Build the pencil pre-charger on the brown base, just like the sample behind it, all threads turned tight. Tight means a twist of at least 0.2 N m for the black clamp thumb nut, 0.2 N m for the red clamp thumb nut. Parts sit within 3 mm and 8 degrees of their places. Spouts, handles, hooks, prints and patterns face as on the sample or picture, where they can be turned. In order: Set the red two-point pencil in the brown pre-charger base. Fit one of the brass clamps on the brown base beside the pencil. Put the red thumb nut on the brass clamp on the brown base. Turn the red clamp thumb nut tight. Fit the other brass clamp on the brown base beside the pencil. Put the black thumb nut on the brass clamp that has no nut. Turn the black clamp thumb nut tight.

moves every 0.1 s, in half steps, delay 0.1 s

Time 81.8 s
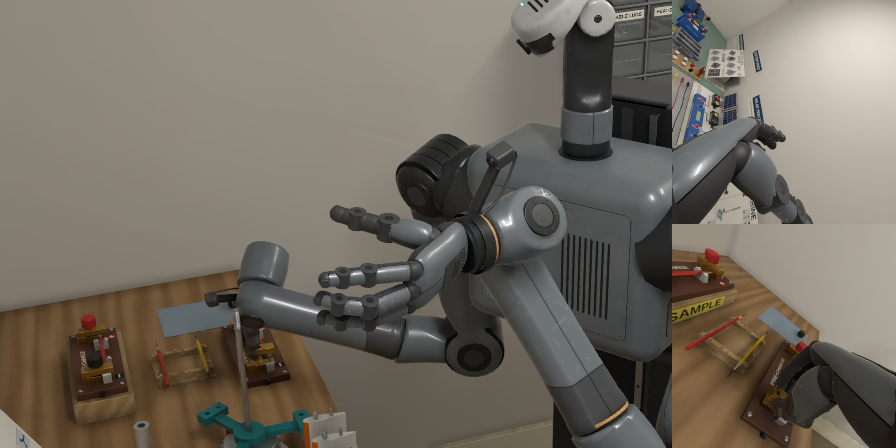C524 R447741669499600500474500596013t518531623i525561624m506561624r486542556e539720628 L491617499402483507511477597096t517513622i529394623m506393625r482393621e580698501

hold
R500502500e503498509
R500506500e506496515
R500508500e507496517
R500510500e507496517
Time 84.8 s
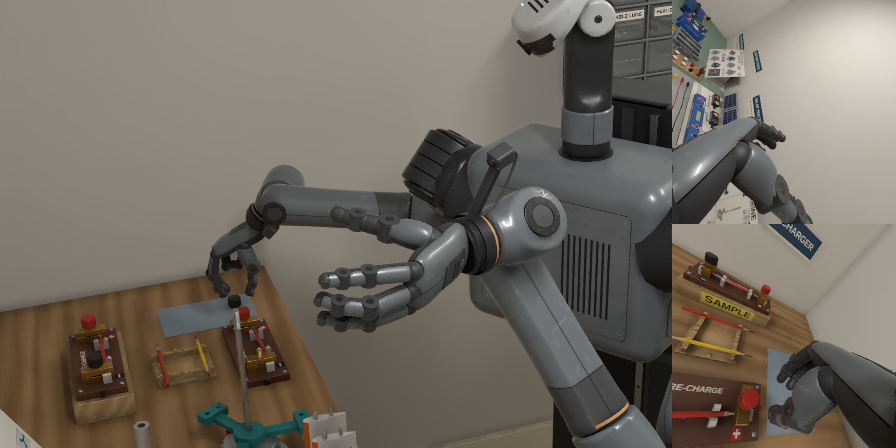C524 R437734715500600500401501514033t517522624i526571625m506571625r487540567e544688681 L491617499402483507511477597096t517513622i529394623m506393625r482393621e580698501

R483516568499450504500
R490528539502470502500
R497538518502486500500
R499534506502494500500
R502522500
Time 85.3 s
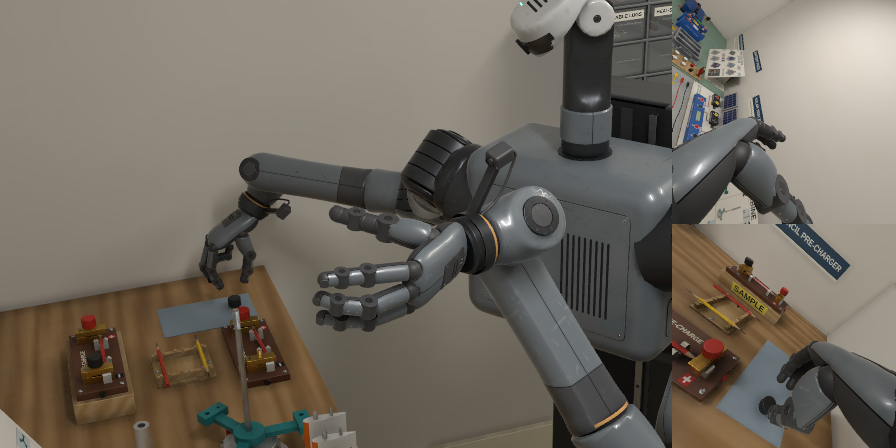C524 R433740731498600499403498474033t517522624i526571625m506571625r487540567e525684686 L491617499402483507511477597096t517513622i529394623m506393625r482393621e580698501

hold
hold
hold
hold
R502518502
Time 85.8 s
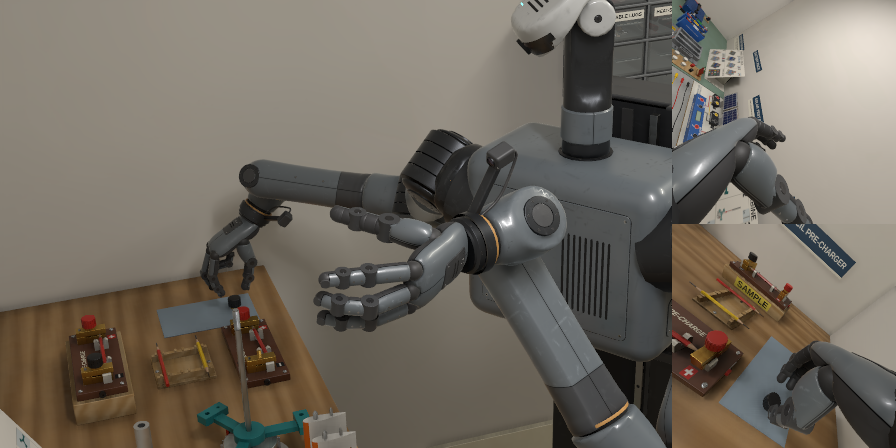C524 R433743731498600500404498473033t517522624i526571625m506571625r487540567e524684685 L491617499402483507511477597096t517513622i529394623m506393625r482393621e580698501

R502534502
R502532500
R500522498
R500512498
R502504500
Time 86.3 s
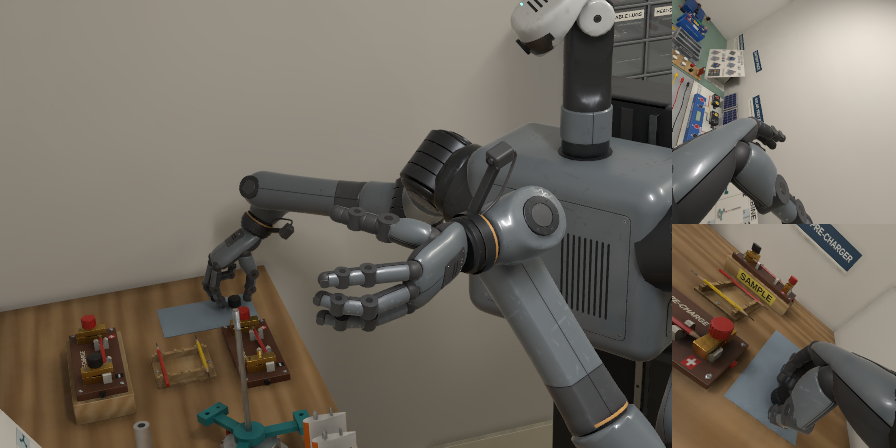C524 R433750731498600500404498473033t517522624i526571625m506571625r487540567e522686684 L491617499402483507511477597096t517513622i529394623m506393625r482393621e580698501

hold
hold
Rt500503500i500497500m500496500
Rt500506500i499495500m500494500
Ri499495500m500494500
Rt500505500i499494500m500494500
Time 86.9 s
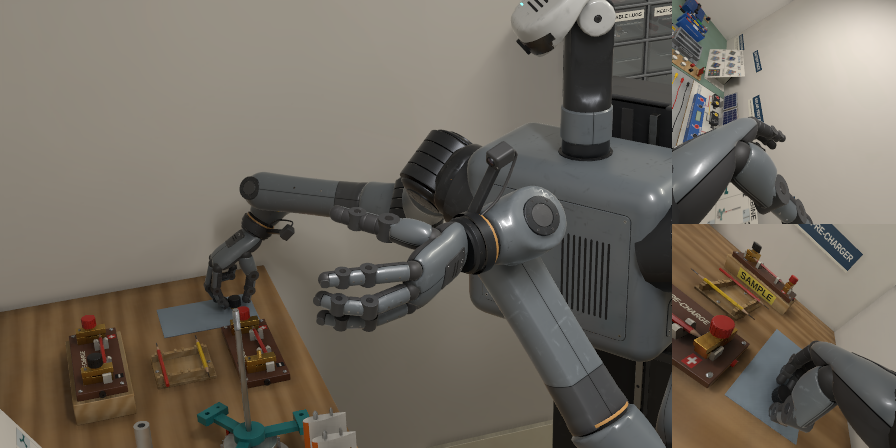C524 R433750732498600500404498473025t517526624i525567625m506567625r487540567e522686684 L491617499402483507511477597096t517513622i529394623m506393625r482393621e580698501

Rt500504500i499494500m500494500
Rt499504500i499494500m500494500
Rt499500500i499494500m500499499
Rt500508498i500497499m500496498r500500499
Rt502517495i500495497m500493496r500500497
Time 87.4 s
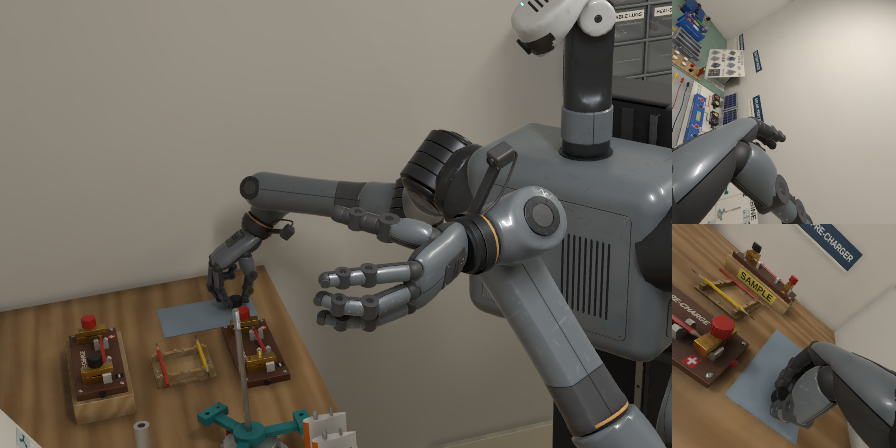C524 R433750732498600500404498473018t516527624i525560625m506562625r487540567e522686684 L491617499402483507511477597096t517513622i529394623m506393625r482393621e580698501

Rt503523492i499492496m500490495
Rt503521493r500500497
Ri499491497m500489495r500500497
R500496500r500500497
R500480500m500489496r500500497
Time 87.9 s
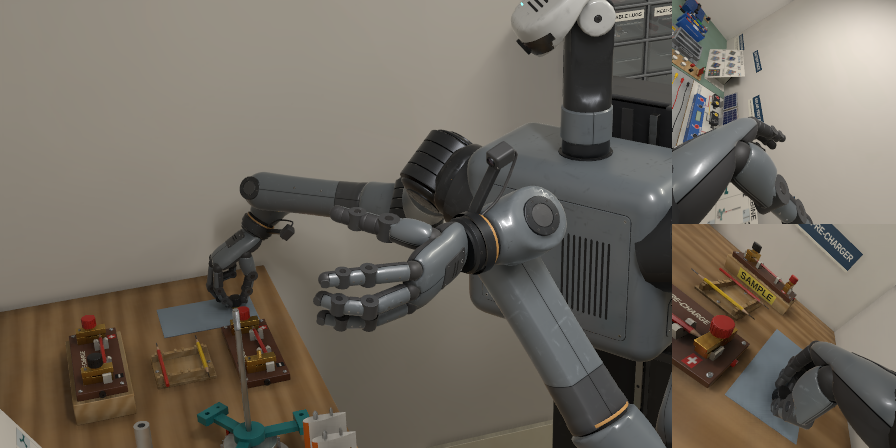C524 R433750732498600500404498473014t517531623i525561624m506562625r487540562e522686684 L491617499402483507511477597096t517513622i529394623m506393625r482393621e580698501

R500460500
R500438498500498500500r500501497
R503422494500492500500
R507430479500472500500
R513452459500450500500r500501499
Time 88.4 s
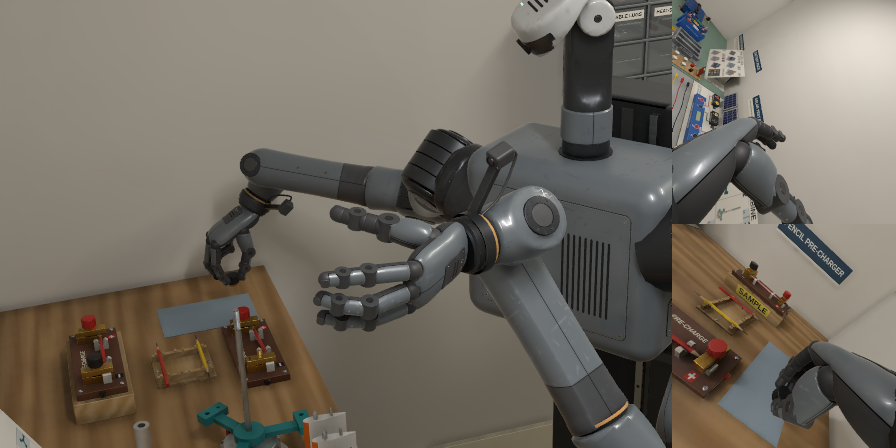C524 R434735731498600500405499468014t517531623i525561624m506562625r487541558e526683686 L491617499402483507511477597096t517513622i529394623m506393625r482393621e580698501

R516476440500426500500
R520494426500408500500
R521500420498400500500
R521500418498400500500
R521500418500400500500
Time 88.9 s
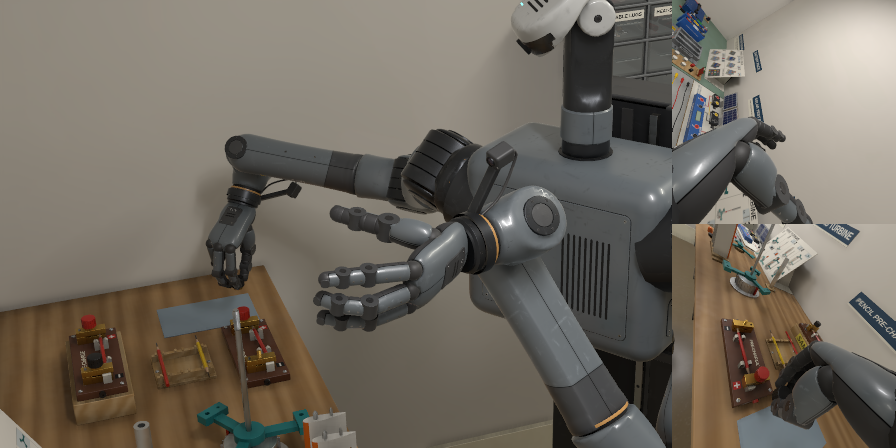C524 R438730712497600500455499411014t517531623i525561624m506562625r487542557e522679688 L491617499402483507511477597096t517513622i529394623m506393625r482393621e580698501

R523500419500398498500
R523500419500398498500e473486502
R521500418500398498500e476472508
R521502420500400498500e478464511
R521502420498400498500e476464508
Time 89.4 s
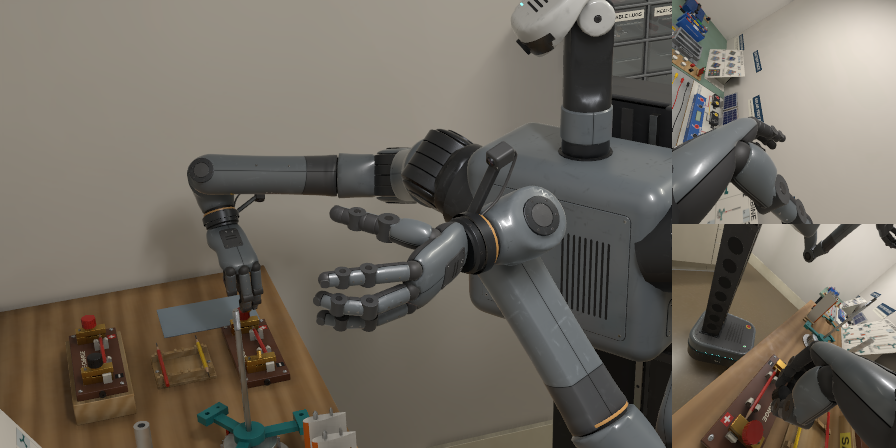C524 R444730690497600501546502411014t517531623i525561624m506562625r487542557e516675689 L491617499402483507511477597096t517513622i529394623m506393625r482393621e580698501

R521500418498400500500e472452510
R520500422500406500500e475458506
R518504440500426498500
R511508457498448498500
R504514476498472500500
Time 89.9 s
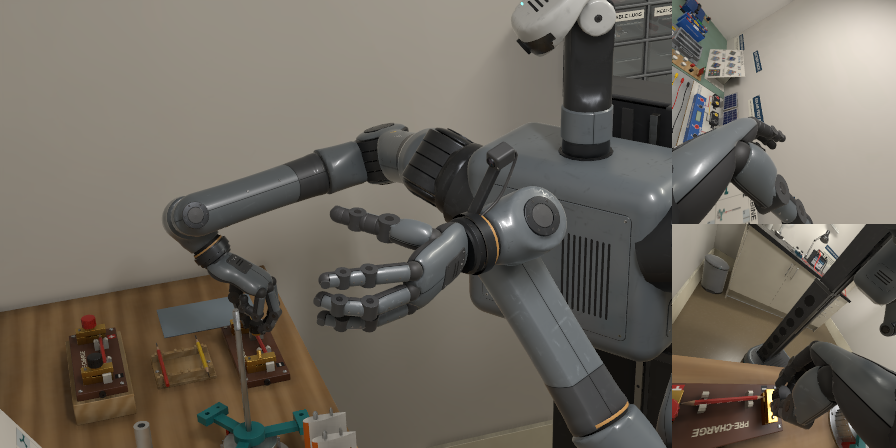C524 R449731671497600500596503473014t517531623i525561624m506562625r487542557e510665691 L491617499402483507511477597096t517513622i529394623m506393625r482393621e580698501

R501518492500490500500
R500512500
R500504500
hold
hold
hold
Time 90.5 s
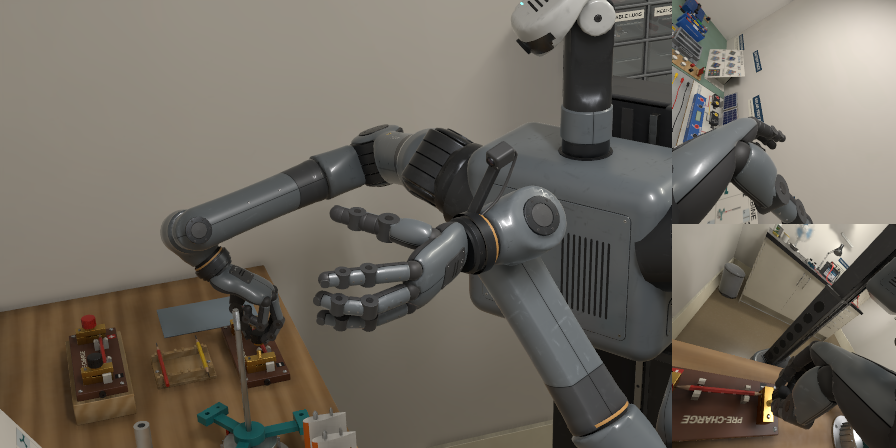C524 R449734669497600499598502482014t517531623i525561624m506562625r487542557e508666690 L491617499402483507511477597096t517513622i529394623m506393625r482393621e580698501

R500504500
R498510500
R498512500
R498510500
R500510500
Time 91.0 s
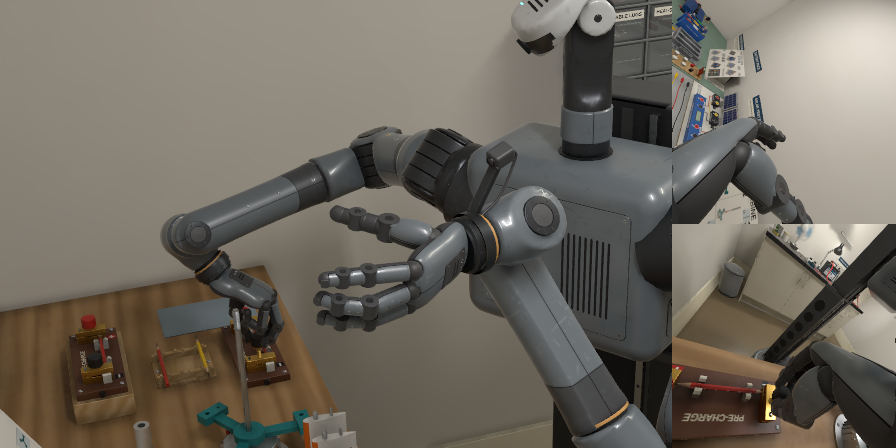C524 R449736669497600499598502481014t517531623i525561624m506562625r487542557e507666690 L491617499402483507511477597096t517513622i529394623m506393625r482393621e580698501

R502508500
R502506500
R500504500
R500504500
R500504498
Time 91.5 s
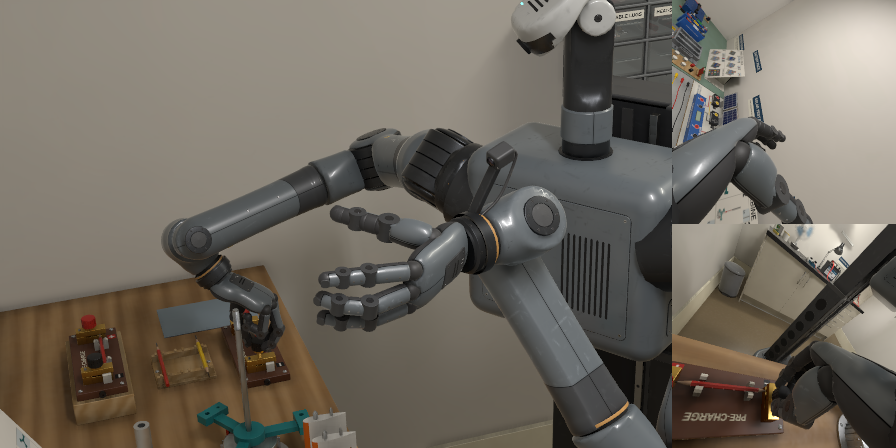C524 R449738669498600499598502481014t517531623i525561624m506562625r487542557e507667689 L491617499402483507511477597096t517513622i529394623m506393625r482393621e580698501

hold
R500500500
hold
R500500500
hold
R500506500
R500510500500504500500
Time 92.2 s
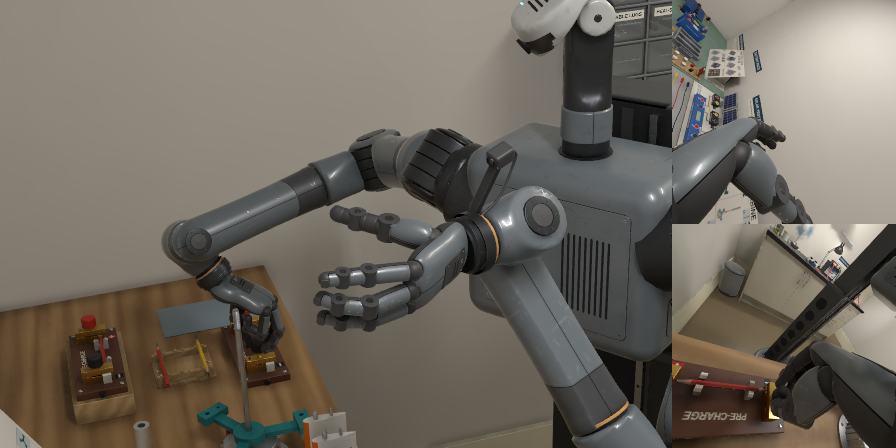C524 R449739669497600499598502481014t517531623i525561624m506562625r487542557e507667689 L491617499402483507511477597096t517513622i529394623m506393625r482393621e580698501

R500506500500526500500
R500500500498554500500
R500500500498582500500e538520504
R502500500500604500500
R502500498500612500500
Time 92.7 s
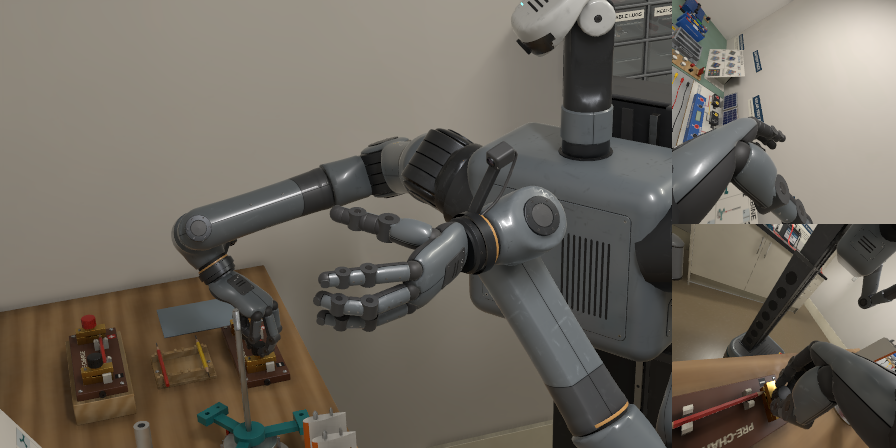C524 R449740669498600499578501438014t517531623i525561624m506562625r487542557e511671689 L491617499402483507511477597096t517513622i529394623m506393625r482393621e580698501

R500500498498614502500e590540494
R500498498498614502500e602568472
R498498498500614500500e605580454
R498498498500614500500e601574439
R498498498498614500500
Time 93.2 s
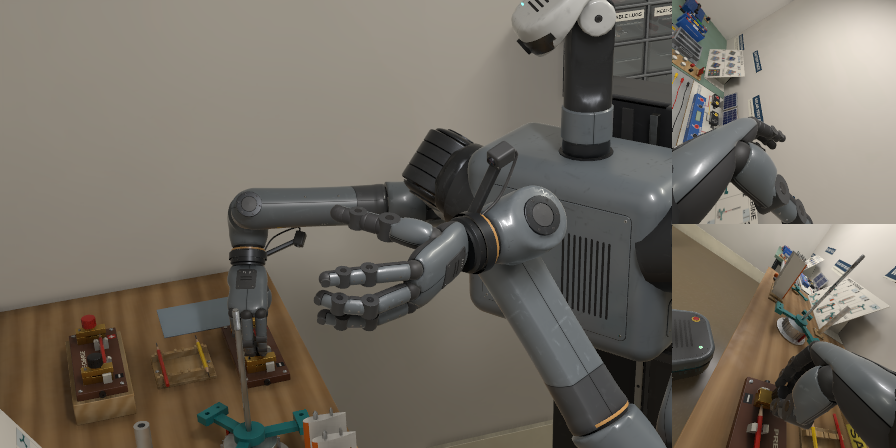C524 R449740669498600500481500402014t518531623i525561624m506562625r487542557e536685684 L491617500402483507511477597096t517513622i529394623m506393625r482393621e580698501

R498498498498616500500e593540436
R498498500500614500500
R498498498500612500500
R498498498498610500500e549534421
R500498498498608500500e533520445
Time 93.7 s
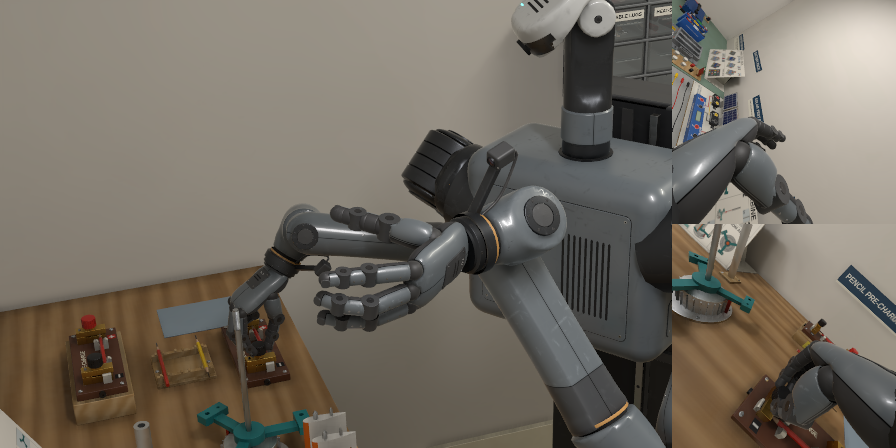C524 R450740669499600500405499470014t518531623i525561624m506562625r487542557e559698665 L491617499402483507511477597096t517513622i529394623m506393625r482393621e580698501

R500500498500606500500e517510470
R500500498500606498500e495508491
R500500498498608498500e470518497
R500502498498610498500t502519494m500488495r500501499e444528507
R500502498501614496500e418522532
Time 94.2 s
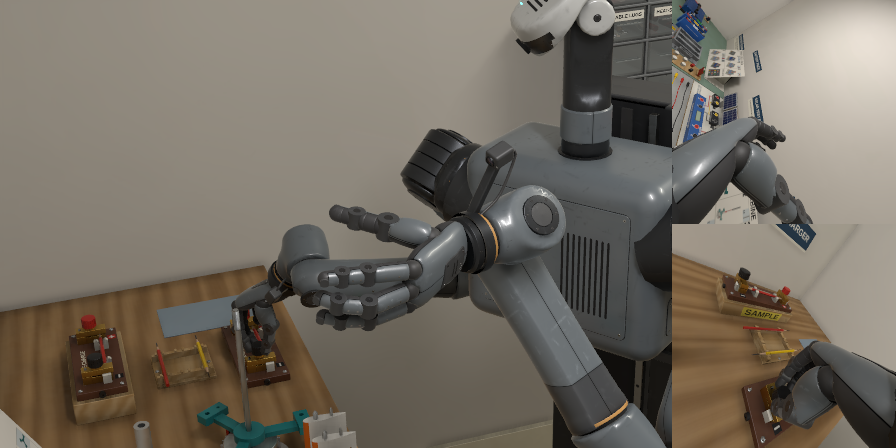C524 R449741669498600498424500565014t517531623i525561624m506562625r487542557e561702657 L491617500402483507511477597096t517513622i529394623m506393625r482393621e580698501

R502502498501616496500e395512546
R502502500501616496500e387528510
R502500500501594496500
R496496501500560498500e434566394
R498498500498540498500e447568350
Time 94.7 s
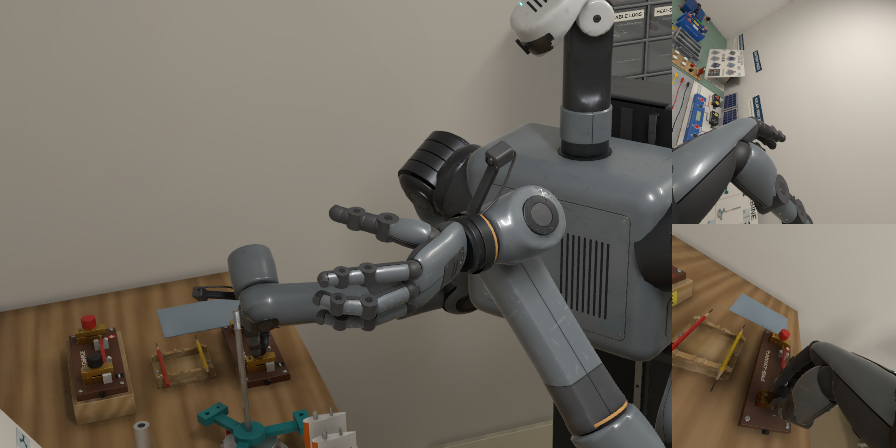C524 R449741669497600500510501600014t517531624i525561624m506562625r486543556e538710659 L491617500402484507511477597096t517513622i529394623m506393625r482393621e580698501

R500498498499534496500e445546360
R500498498501534496500e443524388
R500498498500534498500e444512406
R500498498498532498500e442504420
R500498500498542498500e428494416
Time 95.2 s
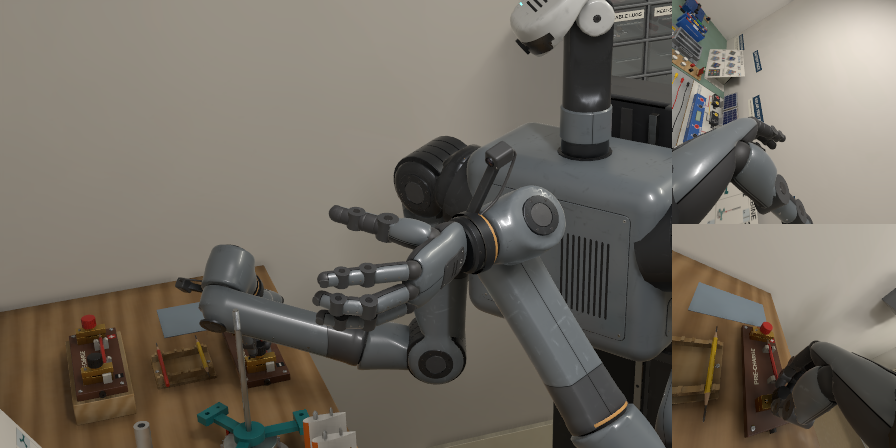C524 R449741669498600499542502591014t517531624i525560624m506562625r486543556e524721625 L491617500402484507511477597096t517513622i529394623m506393625r482393621e580698501

R500498500498554498500e411482411
R498498498498542498500e429480436
hold
hold
hold
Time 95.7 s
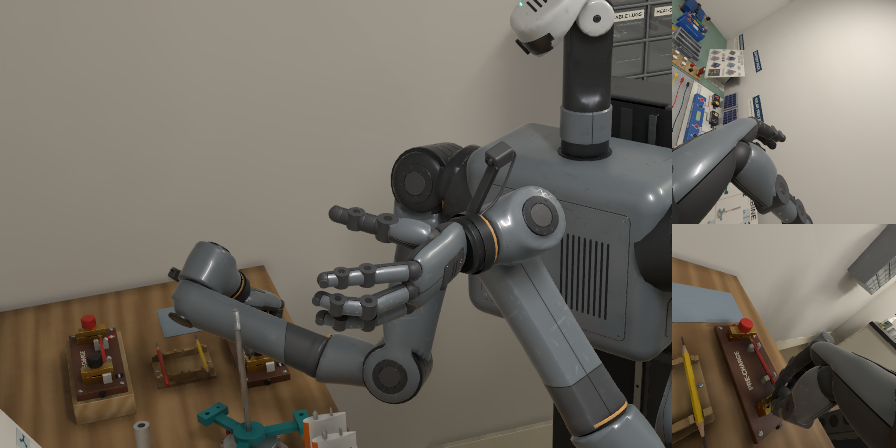C524 R450741669499600499567502574014t517531624i525561624m506562625r486543556e508718608 L491617500402483507511477597096t517513622i529394623m506393625r482393621e580698501

Rt503518494i499492498m500489495e493498493
Rt501508498i500497499m500495498
R500496498500502500500t500499500i500500499m500500501
R500496498500496500500i500501500m500501500
R500496500500474500500t500498500i500501500m500501500e529508511
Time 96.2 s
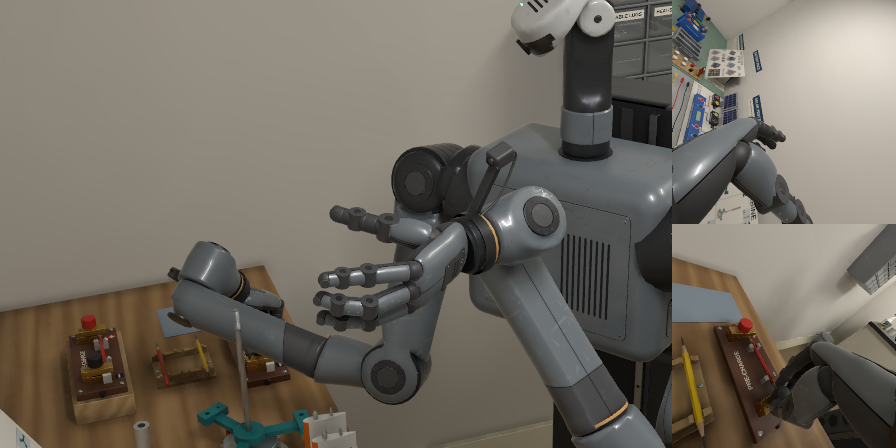C524 R450741669499600499567502574017t517529624i525562624m506563626r486543556e508718607 L491617499402483507511477597096t517513622i529394623m506393625r482393621e580698501

R500498500500446500500t500498500i500501500m500502499e566518543
R500498500500420500500t500496500i500503500m500503499e609520590
R502500500500400500500t500494500i501508500m500508499r500498504e637506631
R504502499500396500500t500496500i501507500r500497506e640480650
R505502497500398500500i500504500m500503500r500498507e630448662
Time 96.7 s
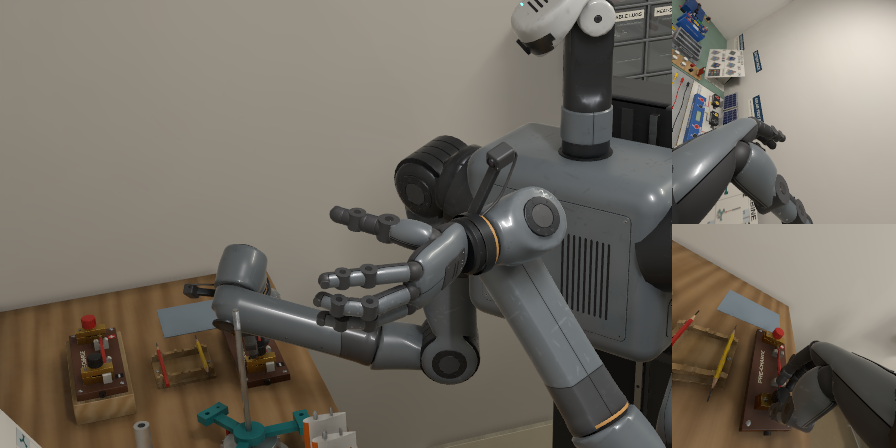C524 R449740669499600500506500600029t517524624i526569625m506570625r487542558e529721625 L491617499402483507511477597096t517513622i529394623m506393625r482393621e580698501

R503502496498394500500r500500506e619426644
R503504496498388500500r500500504
R502500498498388502500m500499500e590414583
R504498501498388502500r500500501
R502498500498390502500r500500501e546404582
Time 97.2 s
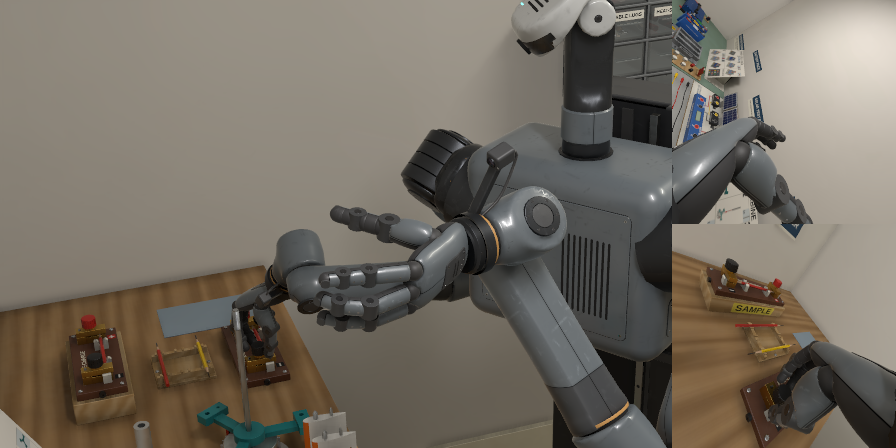C524 R450741669500600500418500557032t517523624i526571625m506571625r487540566e559703658 L491617499402483507511477597096t517513622i529394623m506393625r482393621e580698501

R501498504499394504500
R501498506499398504500e494392590
R501498506500404502500e476426565
R497498504500410502500e461460544
R495496503500408502500e449494528
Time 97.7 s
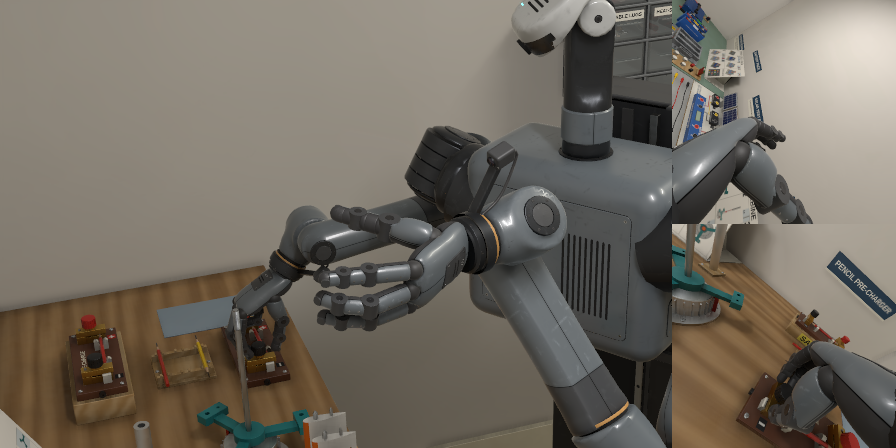C524 R451741669499600500406499466032t517523624i526571625m506571625r487540567e562678680 L491617499402483507511477597096t517513622i529394623m506393625r482393621e580698501

R495494503500400502500e436542506
R493494503500392502500e417580485
R494496501500388500500e401572486
R496498501500384500500
R495498503502384500500
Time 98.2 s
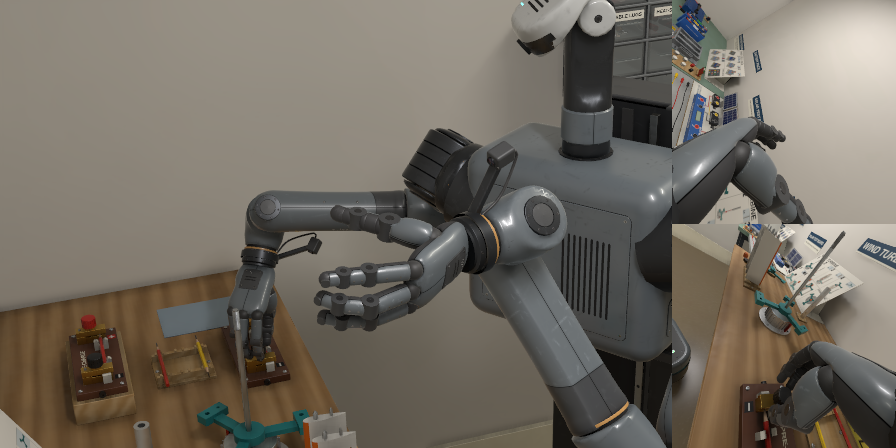C524 R450740669497600500476499403032t517523624i526571625m506571625r487540567e544688681 L491617499402483507511477597096t517513622i529394623m506393625r482393621e580698501

R497496504502384500500
R497496504502384498500e402462519
R495496503502384498500e407440522
R495496503502386500500e416424521
R497498504502396500500e431426513
